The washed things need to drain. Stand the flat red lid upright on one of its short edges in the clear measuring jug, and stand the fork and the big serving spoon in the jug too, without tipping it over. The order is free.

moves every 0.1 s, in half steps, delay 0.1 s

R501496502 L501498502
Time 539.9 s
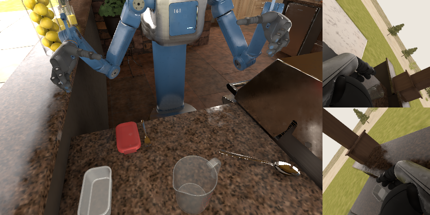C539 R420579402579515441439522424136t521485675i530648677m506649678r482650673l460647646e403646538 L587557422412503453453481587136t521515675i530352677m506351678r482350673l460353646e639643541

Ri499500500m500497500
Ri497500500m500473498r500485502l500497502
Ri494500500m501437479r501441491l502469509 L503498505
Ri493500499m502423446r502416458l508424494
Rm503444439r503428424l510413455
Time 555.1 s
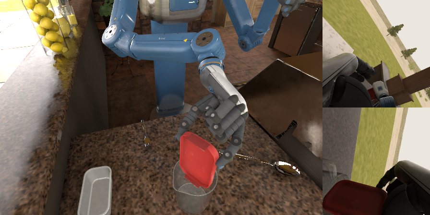C539 R519592314440552439571499429061t522511677i522624678m509564589r486561580l469559572e452567446 L588522423412503453453481586136t521515675i530352677m506351678r482350673l460353646e639608541

R498584501
R496570501
R496554501
R494534501
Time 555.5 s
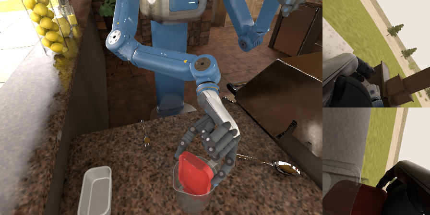C539 R518609314440552439571499429061t522511677i522624678m509564589r486561580l469559572e454573449 L588522422412503453453481586136t521515675i530352677m506351678r482350673l460353646e639608541

R498522501
hold
R500500502
hold
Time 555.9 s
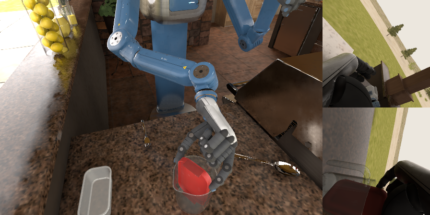C539 R518613314440552439571499430062t521511677i522624678m509564589r486561580l469559572e454575450 L588522423412503453454481587136t521515675i530352677m506351678r482350673l460353646e639608541

hold
Rt501513500i501487500
Rt501500500i500499500
Rt500499500i500501500
hold
Rt500499500i500501500
hold
Rt501495500i500504500m500500501r500500501l500500501
Rt501489500i500509500m500499507r500498506l501497504
Rt501487500m500499508r500498505l501497508
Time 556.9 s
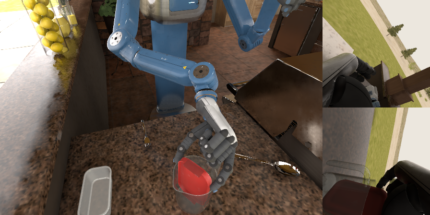C539 R518613314440552439571499430068t521507677i522629678m509564589r486561581l469559573e454575450 L588522423412503453454481587136t521515675i530352677m506351678r482350673l460353646e639608541

Ri500504500m500500508r500497509l501498505
Rt500499500i500499500m500500508
Rt500503500m500499507r500499507l500500502
Rt500504500m500499506r500500503
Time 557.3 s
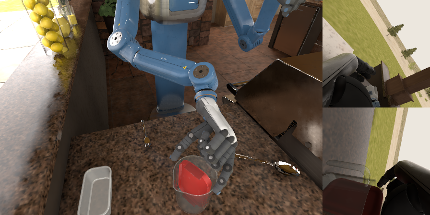C539 R518613314441552439571499430082t521496677i522635678m509563599r486557589l469556579e454575450 L588522423412503453454481587136t521515675i530352677m506351678r482350673l460353646e639608541

Rr500500503l501500502
Rm500500502l501500502
Rl501500502
Rl500500503
hold
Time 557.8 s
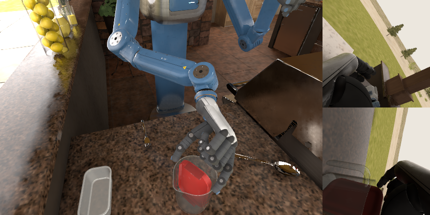C539 R518613314441552439571499430077t522500677i522633678m509562605r486557594l470556582e454575450 L588522423412503453454481587136t521515675i530352677m506351678r482350673l460353646e639608541

hold
R504480509
R510464517
R517446524500502498500
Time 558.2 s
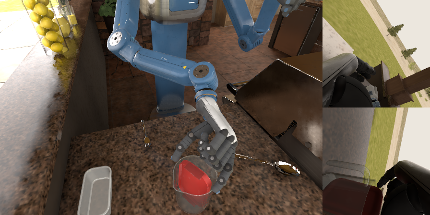C539 R518612314441552439571499430077t522500677i522633678m509562605r486557594l469556584e454575450 L588522422412503453454481586136t521515675i530352677m506351678r482350673l460353646e639608541

R516438528499506496500t500502500i500498500e508486492
R509442533496512491500t500505500i500495500e507492496
R498460536495518487500t500508500i500492500
R485478538494524482500t500510500i500490500
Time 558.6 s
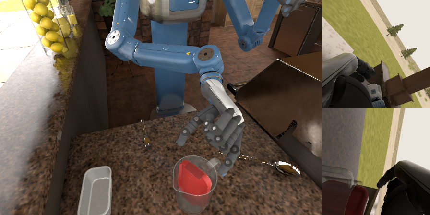C539 R521600321440554441567493426072t522503677i522630678m509562605r486557594l469556584e452574450 L588522423412503453454481587136t521515675i530352677m506351678r482350673l460353646e639608541

R479486538490528479500t500511500i500489500
R475492539491530477500t500511500i500489500
R475494539491530477500t500510499i500489496
R475496539491530477500t500509494i500489490
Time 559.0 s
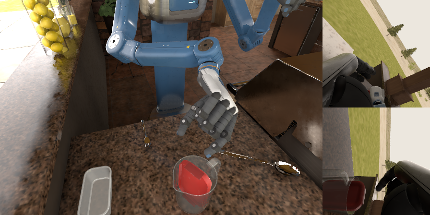C539 R518598328440560448552480417054t522514677i522618678m509562605r486557594l469556584e451579453 L588522422412503453454481587136t521515675i530352677m506351678r482350673l460353646e639608541

R475498539491530477500t500510486i501490484
R472500541493530478500t501508484i502491483
R472502541493530478500t500503491i502491488e511520515
R472504541493530478500t500503492i501491495
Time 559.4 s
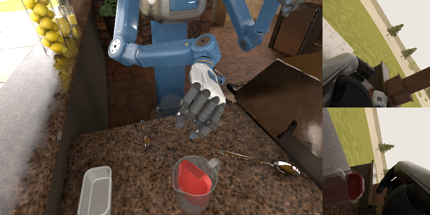C539 R512597336442568456529467410033t522528664i523603662m509562605r486557594l469556584e451585458 L588522423412503453454481587136t521515675i530352677m506351678r482350673l460353646e639608541

R470508540495530478500t501506494i501490499
R470510540495530478500t502509494i501495500
R470512540495530478500t502510498i501496500
R470516542495530476500t501508499
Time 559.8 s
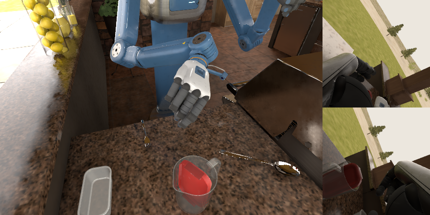C539 R506599345447577463504459409022t523534655i525592657m509562605r486557594l469556584e451591463 L588522423412503453454481587136t521515675i530352677m506351678r482350673l460353646e639608541

R470518542495530476500t500499499i500496499
R469520544495530476500t500503498i501491497m500500497r500500497l501500498
R467522544497530477500t500499500i499500500m500499500r499500500l501500500e509522523
R467526544497530477500t500501501m500500501r500500501e509522523
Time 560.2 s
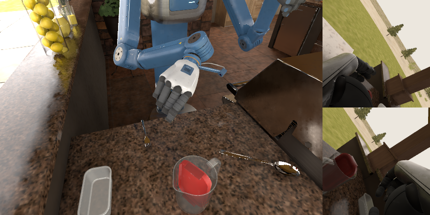C539 R500604355457586471474457414013t524540654i525586655m509562604r486557592l470556583e452599471 L588522423412503453454481587136t521515675i530352677m506351678r482350673l460353646e639608541

R465526543497530477500t500502501
R467530546497530477500
R464532547497530477500i500501500
R464536547499532477500
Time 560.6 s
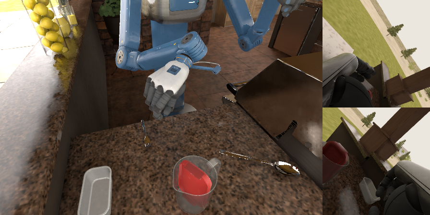C539 R494609363467591475452461422013t524542655i525590657m509562606r486557594l470556584e452604477 L588522423412503453454481587136t521515675i530352677m506351678r482350673l460353646e639608541

R464538547499532477500
R466542550499530479500e508526537
R466544552499530479500e505526540
R464546551499530477500
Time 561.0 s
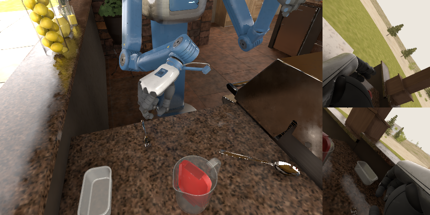C539 R487618373479596479430471435013t524543655i525591657m509562606r486557594l470556584e453610487 L588522423412503453454481587136t521515675i530352677m506351678r482350673l460353646e639608541

R464548551499530477500
R463552553501532478500
R463552555501532480500
R463554555501530480500
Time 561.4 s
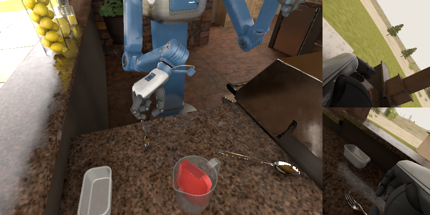C539 R480628384493598481413484453013t524543655i525591657m509562606r486557594l470556584e454617498 L588522423412503453454481587136t521515675i530352677m506351678r482350673l460353646e639608541

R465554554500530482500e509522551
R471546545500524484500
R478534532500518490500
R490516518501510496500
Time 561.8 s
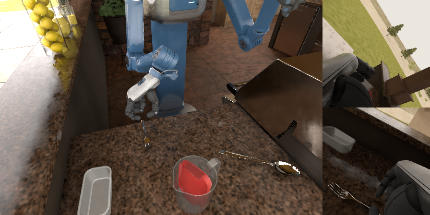C539 R473640395505598480404499474013t524543655i525591657m509562606r486557594l470556584e456623513 L588522423412503453454481587136t521515675i530352677m506351678r482350673l460353646e639608541

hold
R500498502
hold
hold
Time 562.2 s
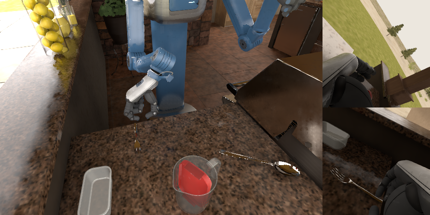C539 R472642396505598480403500476013t524543655i525591657m509562606r486557594l470556584e456623513 L588522422412503453454481587136t521515675i530352677m506351678r482350673l460353646e639608541

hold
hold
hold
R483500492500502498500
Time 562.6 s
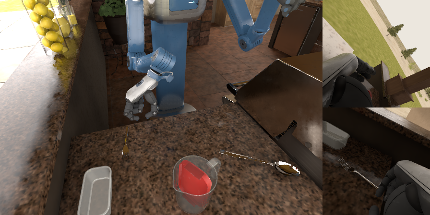C539 R472642397504598480403500476013t524543655i525591657m509562606r486557594l470556584e456623513 L588522423412503453454481587136t521515675i530352677m506351678r482350673l460353646e639608541

R467500482500506498500
R449500472500510500500
R438504465500514500500e486486464
R437508463500514500500
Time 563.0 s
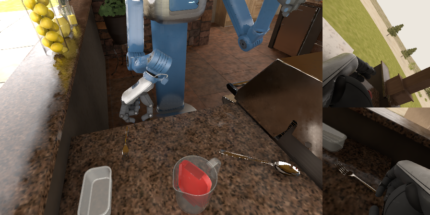C539 R466642393504598481402500480013t524543655i525591657m509562606r486557594l470556584e455622510 L588522423412503453453481586136t521515675i530352677m506351678r482350673l460353646e639608541

R442512468500512502500
R461526481
R481538492500504502500
R496538501
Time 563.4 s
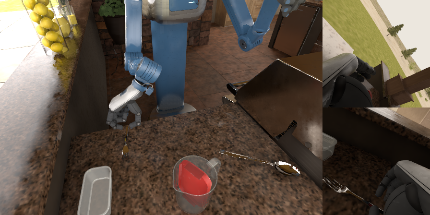C539 R454646385503598481401500488013t524543655i525591657m509562606r486557594l470556584e453620505 L588522422412503453453481586136t521515675i530352677m506351678r482350673l460353646e639608541

R501530504
R501522502498500500500
R500514502
hold
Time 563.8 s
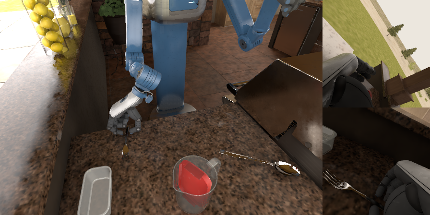C539 R454653385502598481401500489013t524543655i525591657m509562606r486557594l470556584e453621507 L588522423412503453453481586136t521515675i530352677m506351678r482350673l460353646e639608541

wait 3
R500502502
R500504502
hold
R500504502
hold
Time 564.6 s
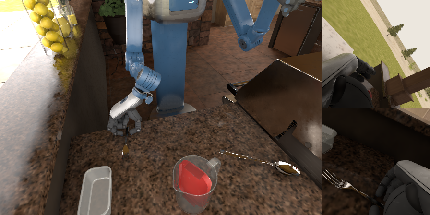C539 R454654385502598480401500489012t524543654i525591656m509562606r486557594l470556584e453621507 L588522423412503453454481587136t521515675i530352677m506351678r482350673l460353646e639608541

Rt500500501
Rt500501500i500499500m500500499r500500499
Rt500504499i500496499m500500496r500500497l500500498
Rt501507497i501493497m500499495r500500496l501500496
R499504504t501508497i501492497m500500495r500500496
Rt501506498i501494498m500500495r500500496l501501496
Rt500504500m500500496r500500496l501501496
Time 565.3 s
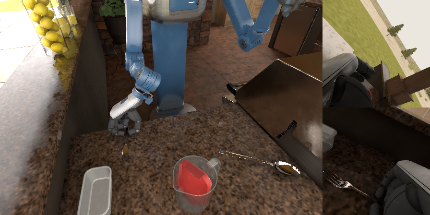C539 R454655385502598481401500489001t525550651i526583653m509562600r486557590l470556581e453621508 L588522422412503453453481586136t521515675i530352677m506351678r482350673l460353646e639608541

R500498502t500503500i500497500m500500496r500500496
Rt500504500i501497500m500500496r500501496l500501497
Rt500504500i501496500m500500496r499501496l500501497
Ri500497500m500500496r499501496l500501497
